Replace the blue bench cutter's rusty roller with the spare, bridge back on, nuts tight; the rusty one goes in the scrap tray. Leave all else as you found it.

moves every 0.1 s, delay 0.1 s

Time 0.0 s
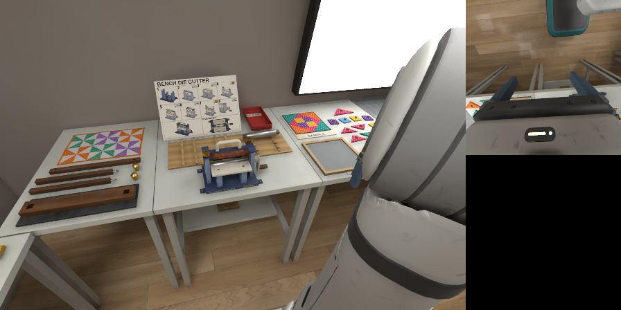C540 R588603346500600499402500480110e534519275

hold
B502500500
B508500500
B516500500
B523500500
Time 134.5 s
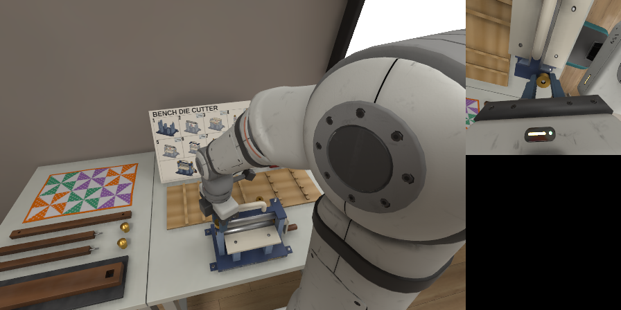C540 R493638338500600500536500407026e526519276

R500500500500562500500
R500500500500562501500
R500500500500562501500
R500500501500563501500
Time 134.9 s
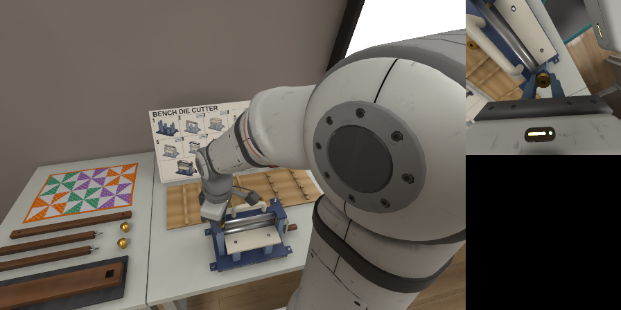C540 R493638338500600500449500414026e526519276

R500500501500563500500
R500500501500562500500
R500500501500562501500
R500500501500562501500
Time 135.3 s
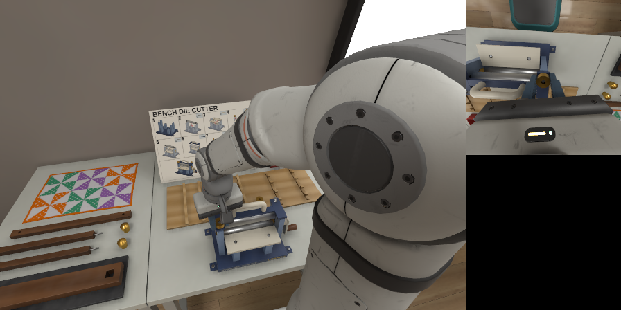C540 R492638338500600500403500476026e526519276

R500500501500562501500
R500500501500562501500
R500500501500563501500
R500500501500563501500
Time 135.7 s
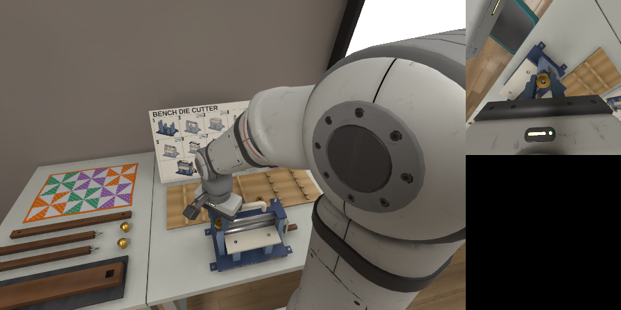C540 R492638338501600500428500569026e526519276

R500500501500562501500
R500500501500562501500
R500500501500563501500
R500500500501561501500
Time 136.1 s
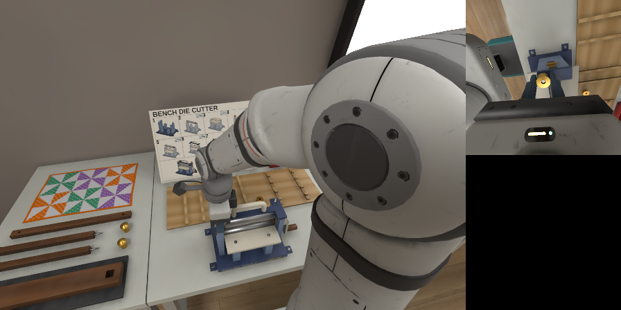C540 R492638338500600500498500600026e526519276

R500500500501553500500
R500500500500539500510
R500500500500508500509
R500500500500478500500
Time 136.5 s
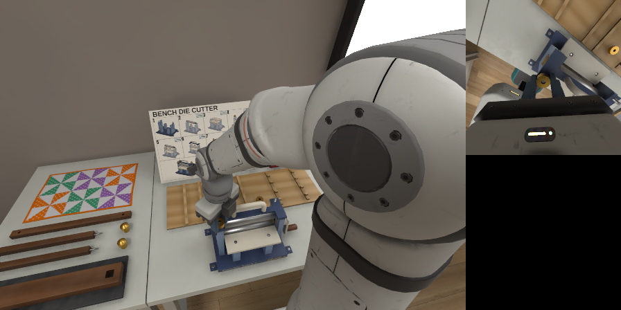C540 R492638338500600500568500573026e526519276

R500500500500455500500
R500500500500444500500
R500500500501439500500
R500500500501438499500
